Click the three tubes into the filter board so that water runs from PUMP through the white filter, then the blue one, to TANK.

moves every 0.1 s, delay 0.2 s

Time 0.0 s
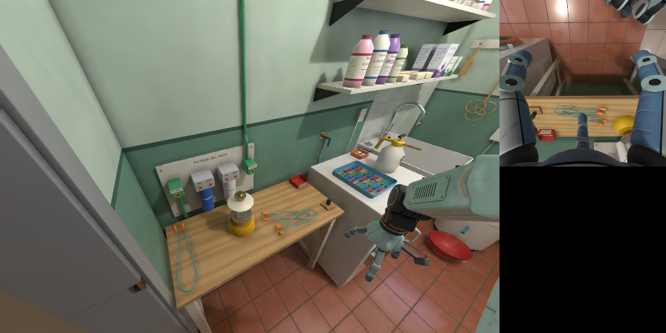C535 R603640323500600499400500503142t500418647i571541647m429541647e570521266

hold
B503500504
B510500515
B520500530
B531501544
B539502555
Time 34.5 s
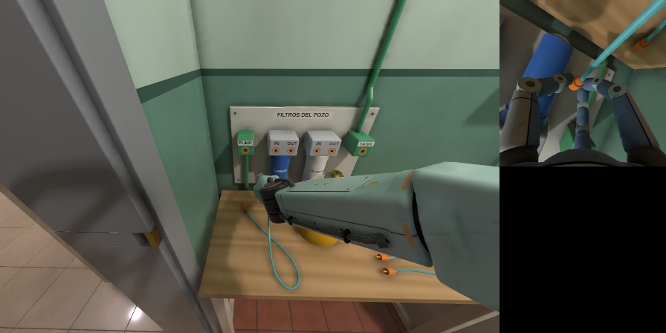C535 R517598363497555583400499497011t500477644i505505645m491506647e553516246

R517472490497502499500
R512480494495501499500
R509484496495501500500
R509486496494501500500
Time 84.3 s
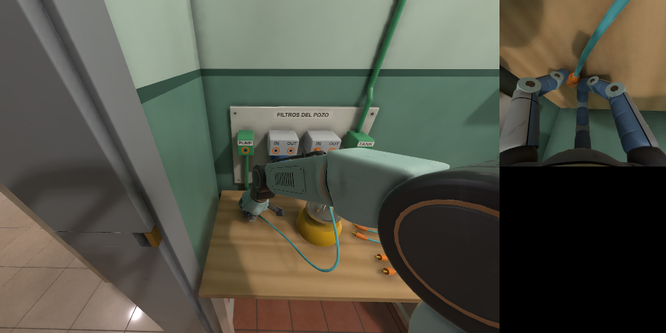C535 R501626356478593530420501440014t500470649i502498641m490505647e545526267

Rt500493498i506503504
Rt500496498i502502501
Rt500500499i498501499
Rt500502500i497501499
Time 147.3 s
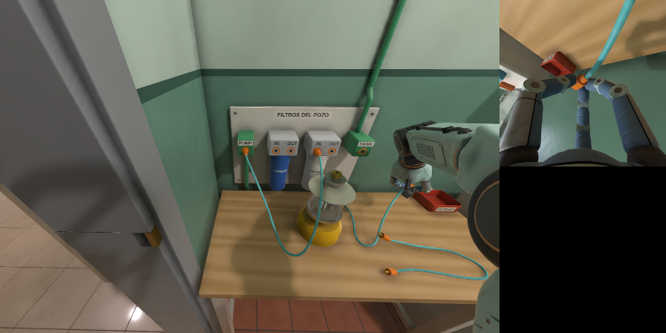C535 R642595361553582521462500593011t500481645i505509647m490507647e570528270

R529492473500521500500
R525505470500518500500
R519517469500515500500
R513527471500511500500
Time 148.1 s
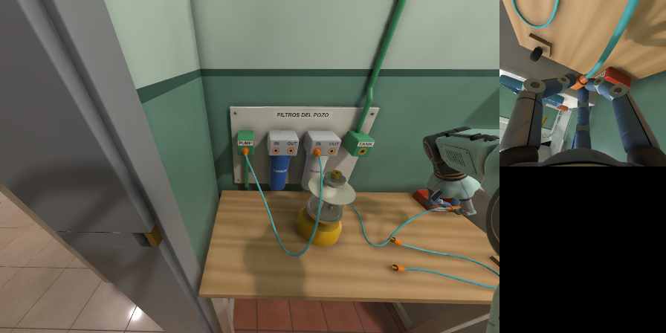C535 R659601338557582496506500600011t500481645i505509647m490506647e576530270

R492538494500496500500
R491533499500495500500
R492527502500495500500
R494520503500496500500
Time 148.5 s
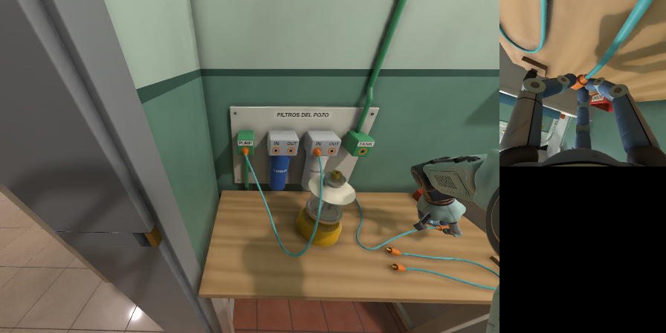C535 R657618334557582499502500600011t500481645i505509647m490506647e576530270

R495515503500496501500
R497508502
hold
hold
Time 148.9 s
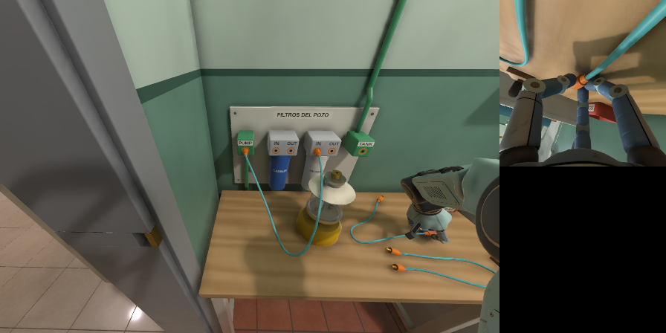C535 R654626336557582502496500600011t500481645i505509646m490506647e576531272

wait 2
Rt500496499i502495500m502498500
Rt500495498m503497500
Rt500495498m504497500
Rt500494498m504497499
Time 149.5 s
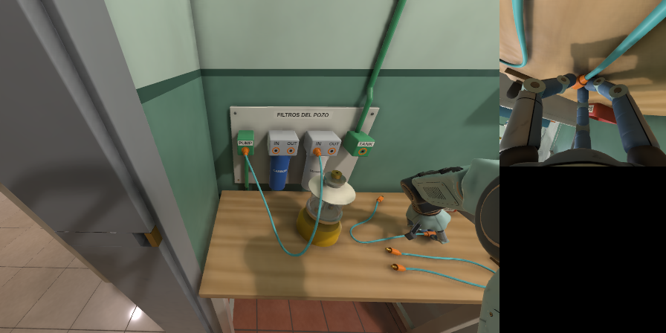C535 R654626336557582503496500600012t500480645i505508647m490506647e576531272

Rt500493499i500497500m501500500
Rt500490501i500498500m499501500
Rt500493503m498502500
hold
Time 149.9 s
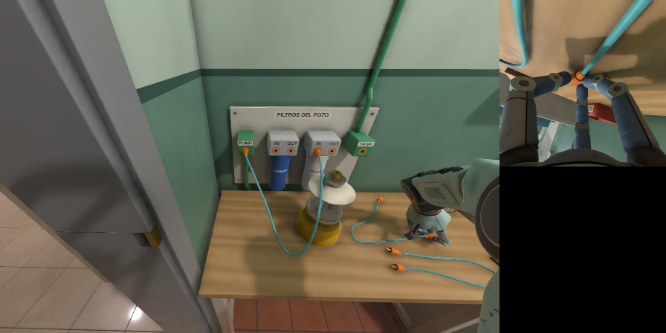C535 R654626336557582503496500600014t500472643i508504647m493503647e576531272

Rt500499502
hold
hold
hold
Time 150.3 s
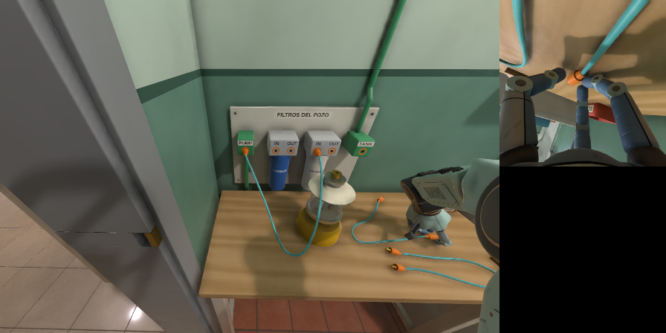C535 R654626336557582503496500600020t500465646i508503647m491505647e576531272

R499487502
R497473506500499499500
R492465517500495498500
R487464530501490498500
R482471540502484496500
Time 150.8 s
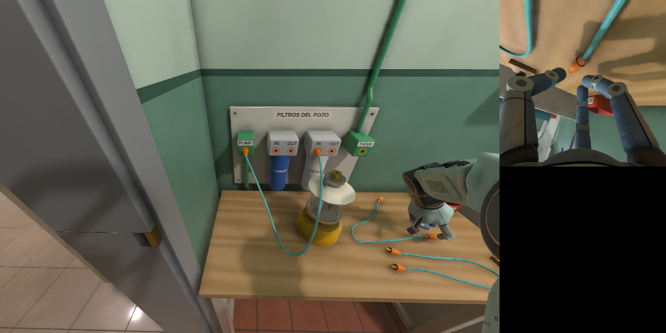C535 R653618338558582504494500600020t500465646i508503647m491505647e575530270

R479481547503479495500
R478490549503477495500
R478497548504476495500
R481504541504478496500
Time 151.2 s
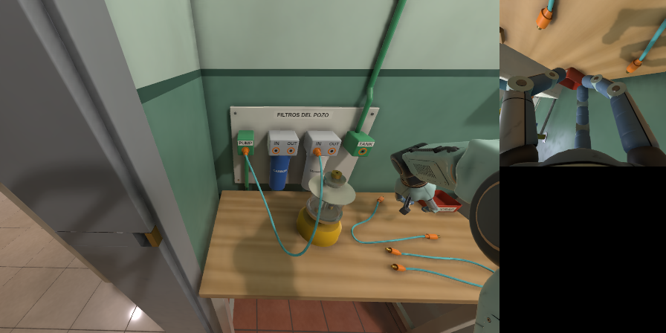C535 R645607357559578521469498595020t500465646i508503647m491505647e571529270

R485508532504481496500
R490512522503486497500
R494514513502491499500
R498510506
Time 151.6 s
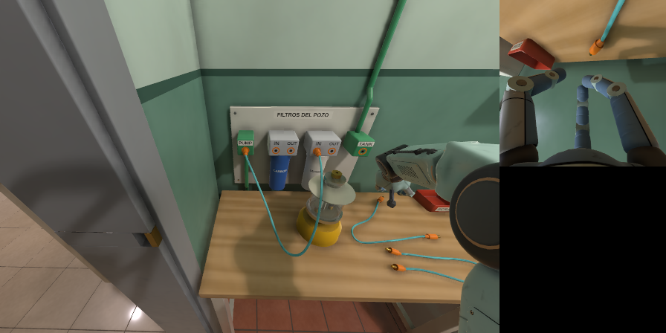C535 R638609373554573542442497581020t500465646i508503647m491505647e570531273

R500504502501499500500
hold
hold
R500512501500504501500
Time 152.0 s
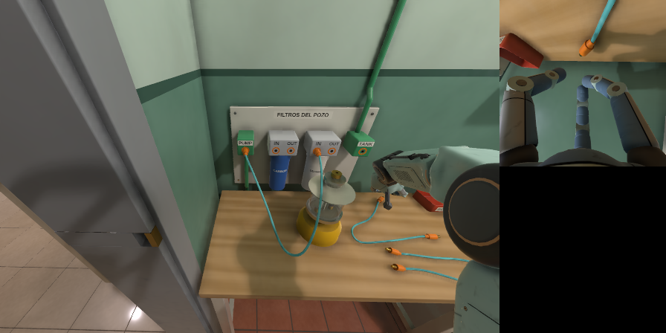C535 R637612376552572546438496578020t500465646i508503647m491505647e571532275

R500523502499507502500
R500527503499506502500
R500524502
R500519500
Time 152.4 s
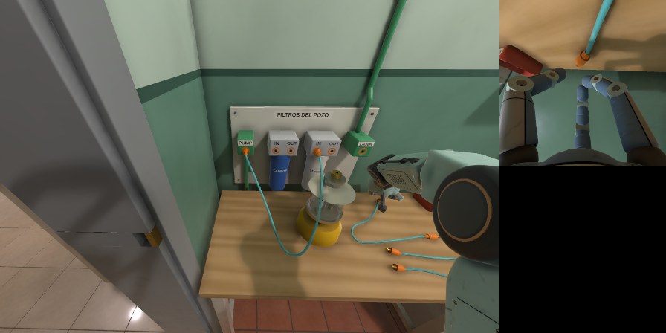C535 R637619376554573542443495582020t500465646i508503647m491505647e572535277

R500514500
R500507500
hold
Ri501499500
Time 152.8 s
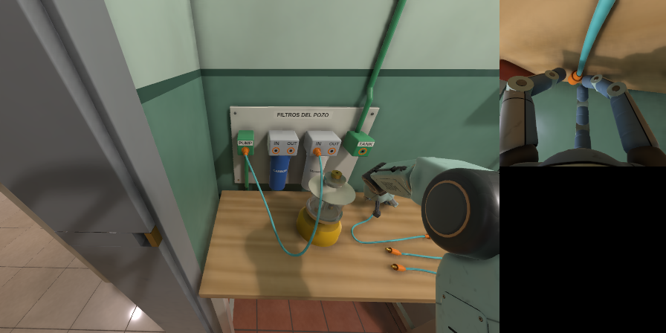C535 R637626377554573541444495583020t500465646i507503647m491505647e573538281

Ri501498500
Ri496499497
Ri495501497
Ri496501497
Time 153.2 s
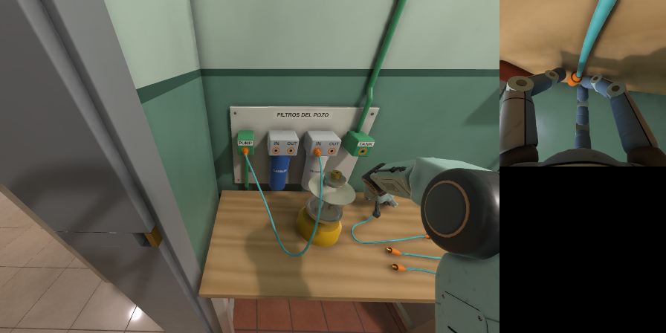C535 R637626377554573541444495583019t500465646i507502646m491505647e573538281

Ri498500499
hold
Ri500499500
hold
hold
Ri499500500
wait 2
R499501500496500498500
R499502501493500496500
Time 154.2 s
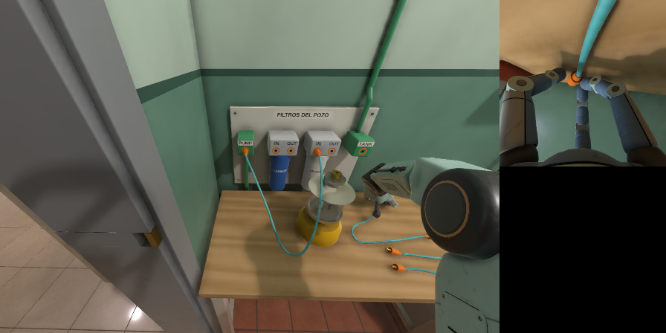C535 R637627377554573541444495583018t500465646i504502644m490505647e573538281

R499502501495500497500
hold
hold
hold
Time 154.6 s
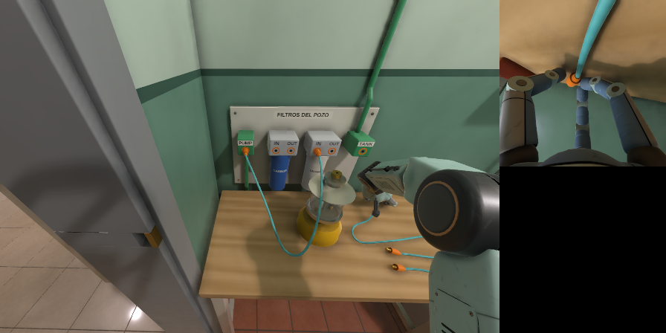C535 R636627377557574536444503583018t500465646i504502644m490505647e572540283

Rt500508501
Rt500506502
Rt500513498
Rt500514496
Rt500516494
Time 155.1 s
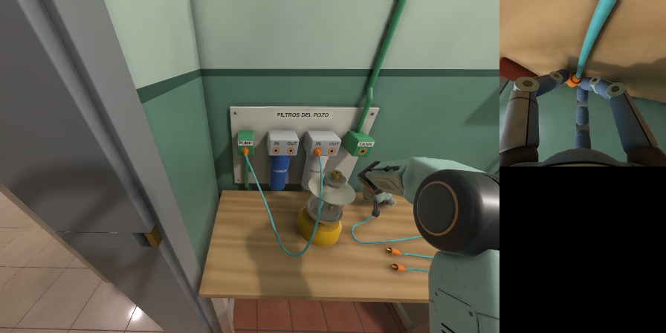C535 R636627377557574536444503583014t500470648i504502645m490505647e572540283

Rt500516493i499498498
Rt500515494i498494497
Rt500514494i498490496m502498499
Ri498488496m503496498
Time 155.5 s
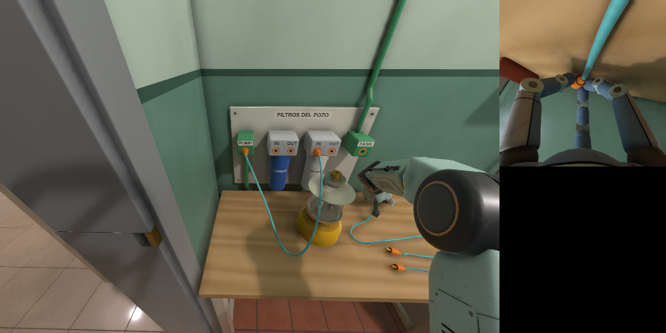C535 R636627377557574536444502583011t500480645i505507646m490507647e572540283

Ri498491497m503494497
Rm504492496
hold
R500498500
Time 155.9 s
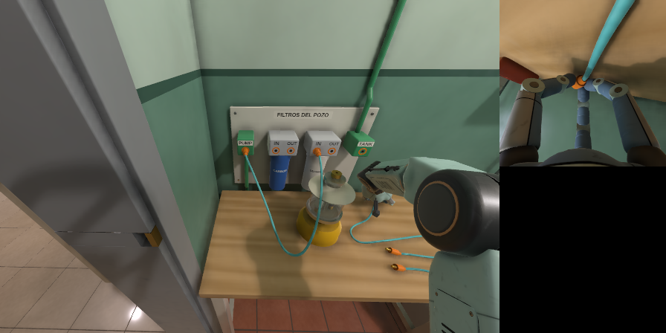C535 R636627377557574536444502583011t500481645i505508646m491507647e572540283

R499487498m501498499
R498473494500500499500m501496499
R496461487502499497500m502495499
R493454481504498495500i497490496m502492498
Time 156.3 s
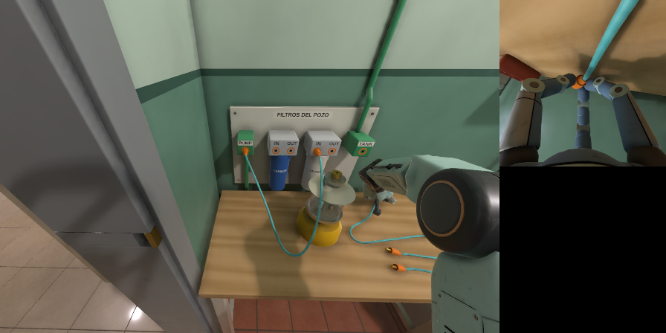C535 R636623376557574536444503583011t500481645i505508646m491507647e572538281

R491452477504496494500m503490497
R490453475504494494500i496490496m503489497
R490455474503492496500
R488456473502491498500
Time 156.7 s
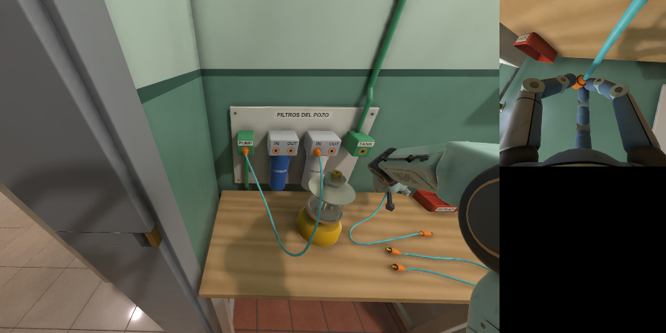C535 R633603368560567543440503580011t500481645i506508646m491506647e567527269

R487457473501490499500
R487460474500490500500
R487464476499490501500
R487469479499490501500
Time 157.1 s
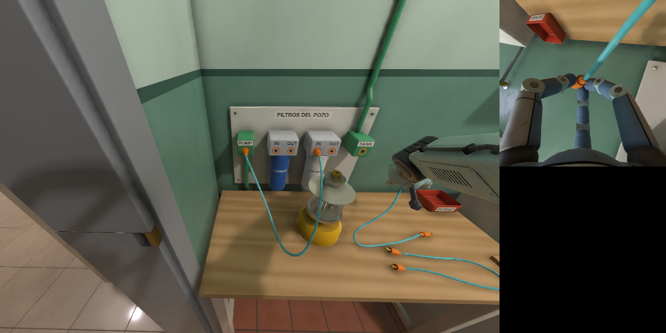C535 R628585356555564554429502571011t500481645i505508646m491506648e560517250

R487473481500490500500
R486477483500490500500
R486480485499490500500
R485483486499489500500
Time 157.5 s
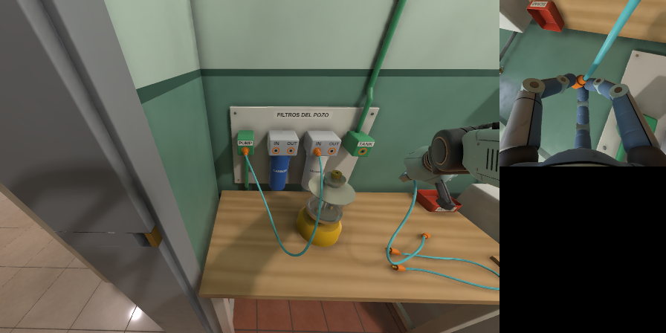C535 R622571347546564561419502559011t500481645i505508646m491506648e553513236

R483486488500487501500
R481488491500486501500
R477495497499484500500
R473502502499482500500
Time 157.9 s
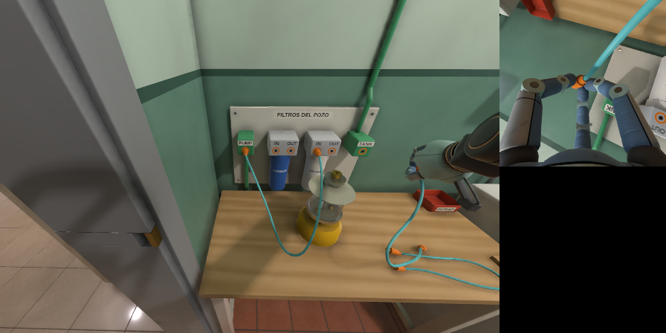C535 R614564342534564568410501544011t500481645i505508646m491506648e547512227

R470512511499480501500
R468520520498479501500
R470524525498482501500
R474522524498487501500
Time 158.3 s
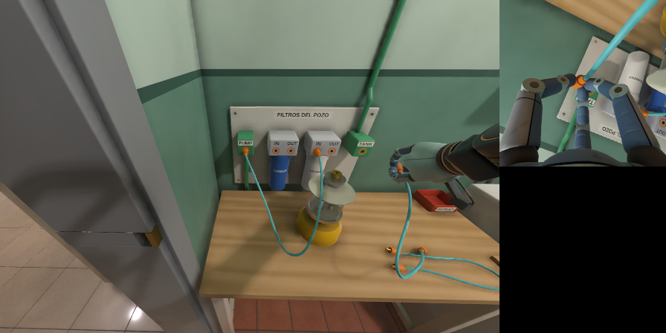C535 R601567345514565574402501518011t500481645i505508646m491506648e546512225

R478515520499492501500
R482507515
R490503508500499500500
R496501503
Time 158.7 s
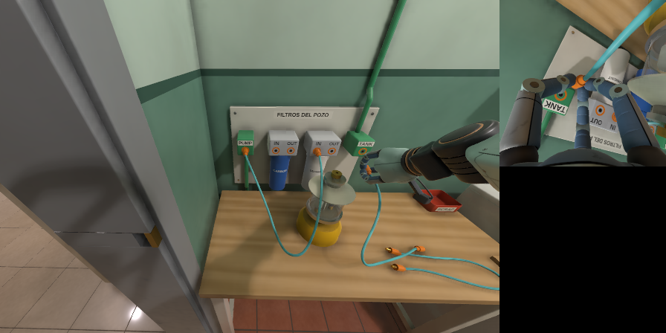C535 R590574354501567574400500502011t500481645i505508646m491506648e551512231

hold
hold
hold
hold
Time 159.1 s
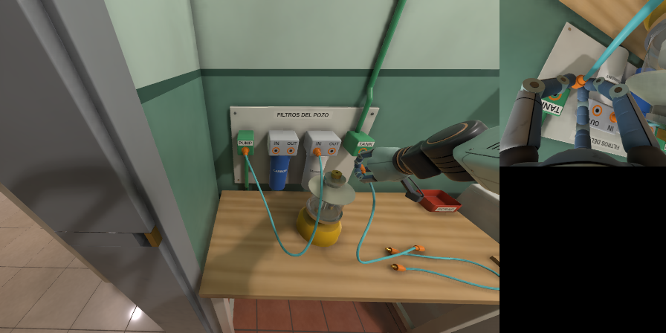C535 R589575355501567574400500501011t500481645i505508646m491506648e552512232

R494496498
R488491497
R483488496
R480487497499499500500
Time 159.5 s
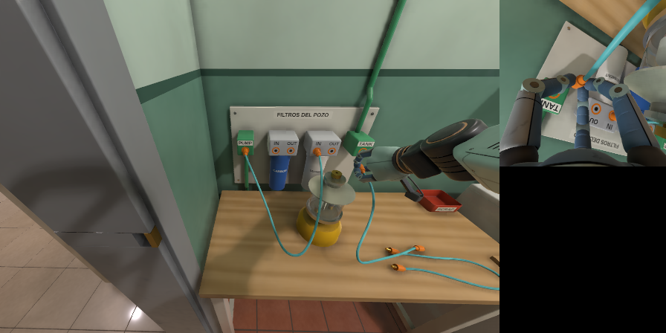C535 R587574355501567574400500502011t500481645i505508646m491506648e552512231

R478487498497499500500
R478488501495498501500
R479490506493497501500
R480493510490497500500
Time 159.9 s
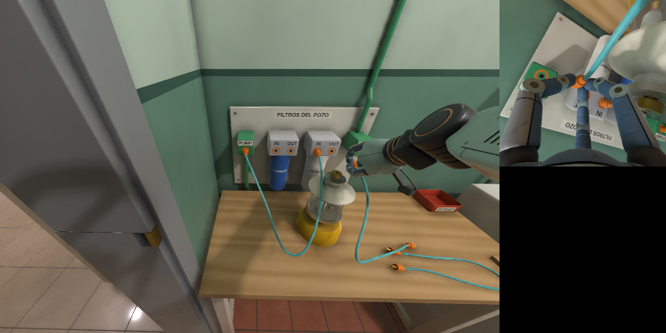C535 R578568354501569572400500501011t500481645i505508646m491506648e551511227

R484497513490497499500
R489500515491498499500
R494502514
R498503511498499501500
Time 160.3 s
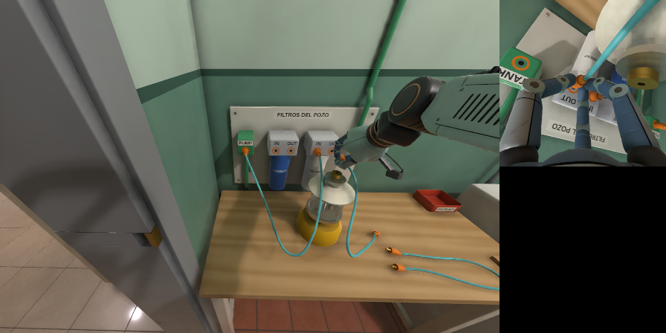C535 R570566358498578562400501496011t500481645i505508646m491506648e554512232

hold
R500500502
hold
hold
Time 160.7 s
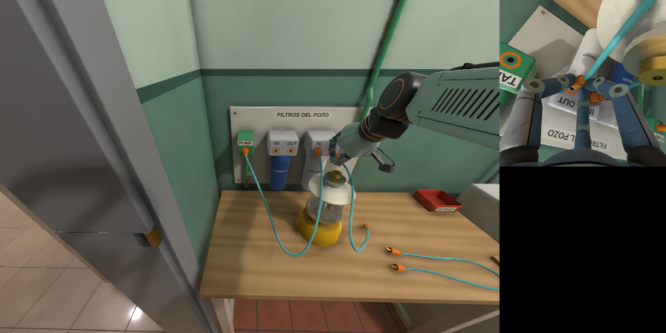C535 R569567361497580559400500495011t500481645i505508646m491506648e555513239

hold
hold
R499499500501499499500
R499498501501498499500
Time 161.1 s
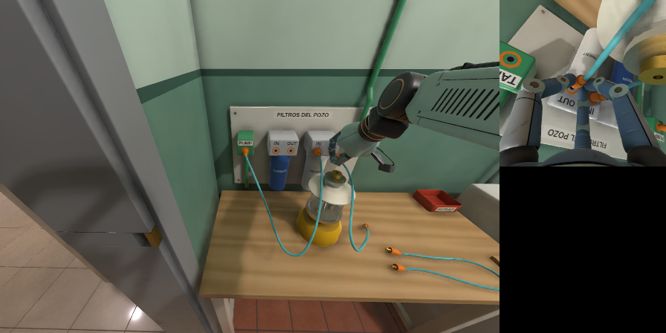C535 R569567362497580559400500495011t500481645i505508646m491506648e555513239

R499498502
hold
R500500503
R500501504
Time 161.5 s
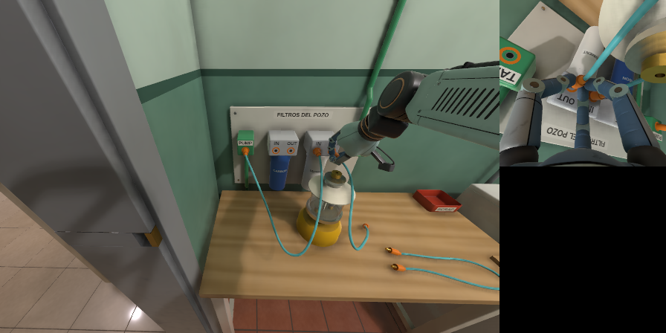C535 R569567362497580560400501494011t500481645i505508646m491506648e555513239

R499501503
R499500502
R500500502
R501500502
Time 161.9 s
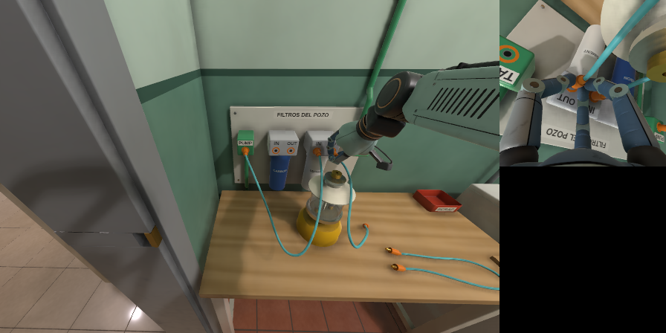C535 R569567363497580560400501494011t500481645i505508646m491506648e555514240

hold
hold
hold
R500500502
R500500503
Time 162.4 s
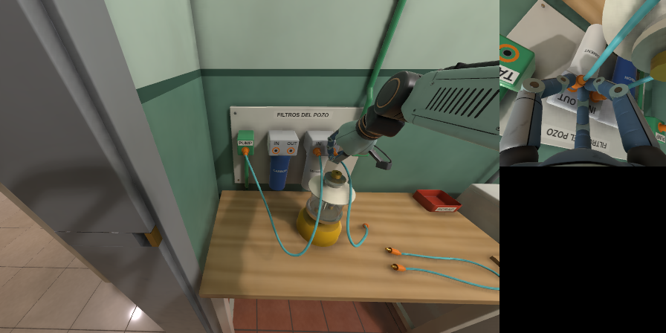C535 R569567364497580560400501494011t500481645i505508646m491506648e556514241

R500500503
R500500503
R500500504
hold
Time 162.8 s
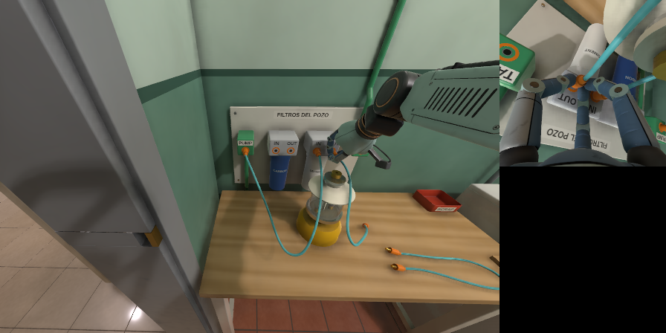C535 R569567365497580560400501494010t500481645i505508646m491506648e556514241

hold
R500501503
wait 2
Rt500493499i497490496m500499499
Rt500495498i495488494
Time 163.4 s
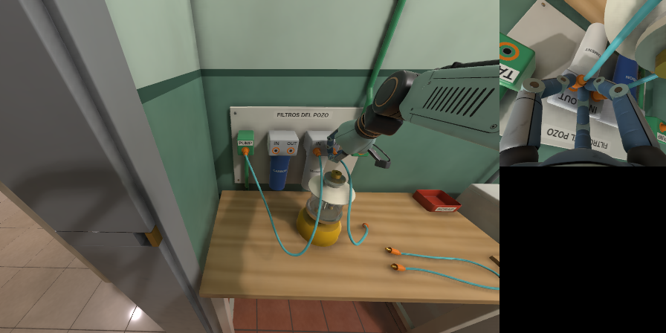C535 R569567365497580560400501494010t500481645i506508646m492506648e556514242

Rt500494498i495488494
Rt500490501i496494497
Rt500491502i500502501
Rt500494503i501505503
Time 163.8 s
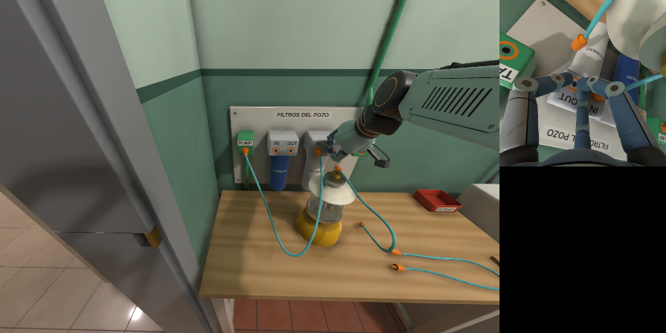C535 R569567366497580560400501494011t500475643i502497641m491505647e556514242

Ri502506503
hold
hold
Rt500499500
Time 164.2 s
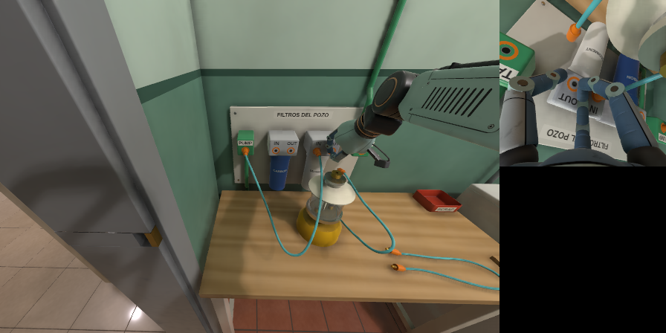C535 R569567366497580560400501494016t500467646i503500644m491505647e556514242

hold
hold
hold
hold
